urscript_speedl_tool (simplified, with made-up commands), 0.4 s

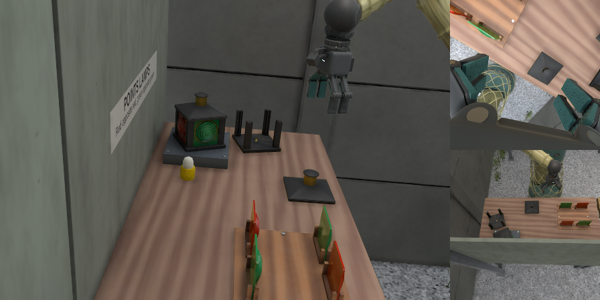R 295 378 1158, 0 100 0, -25 0 97, 112. Base. Camera 1572, 3 41 91, 100 -8 0

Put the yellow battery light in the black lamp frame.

speedl(in_tool([-0.002, 0.002, 0.000, 0.00, 0.00, 0.00]), a=5)
rq_move(0)
set_base([0.135, -0.011, -0.422])
